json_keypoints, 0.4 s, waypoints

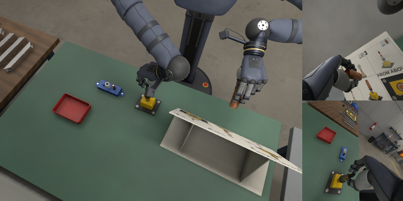R 533 -95 161, 0 0 -100, -36 -93 0, 18, tips 16 30 124, 24 63 126, 6 63 126, -10 40 66, -21 39 59. L 519 219 244, 47 6 -88, -87 -12 -47, 20, tips 14 -27 124, 24 -63 125, 6 -61 125, -10 -43 56, -22 -42 51. Camera 909 49 830, -43 -15 -89, -33 94 0
{"right": {"points": [533.6, -95.1, 280.9, 540.0, -77.7, 160.8, 526.5, -113.1, 161.0], "thumb": [15.6, 30.4, 124.4], "index": [24.0, 63.4, 125.6], "middle": [6.3, 63.3, 125.6], "ring": [-9.9, 40.5, 66.3], "little": [-21.3, 39.2, 59.3]}, "left": {"points": [462.9, 211.5, 349.7, 501.7, 216.4, 234.5, 536.6, 221.1, 253.4], "thumb": [14.0, -27.0, 123.9], "index": [24.0, -62.6, 124.9], "middle": [5.8, -61.5, 124.8], "ring": [-9.7, -42.7, 56.0], "little": [-21.9, -41.9, 51.0]}}

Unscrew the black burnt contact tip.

{"right": {"points": [534.5, -94.1, 282.6, 543.2, -77.0, 162.6, 524.9, -110.6, 162.6], "thumb": [16.2, 29.8, 124.7], "middle": [6.3, 63.2, 125.7], "ring": [-9.9, 40.5, 66.2], "little": [-21.1, 39.3, 59.3]}, "left": {"points": [463.0, 211.9, 349.9, 508.5, 217.7, 238.3, 530.0, 220.6, 250.0], "thumb": [16.4, -45.1, 118.9], "index": [22.3, -53.3, 122.0], "middle": [5.6, -52.9, 120.8], "ring": [-10.2, -42.3, 56.1], "little": [-21.3, -41.1, 51.7]}}
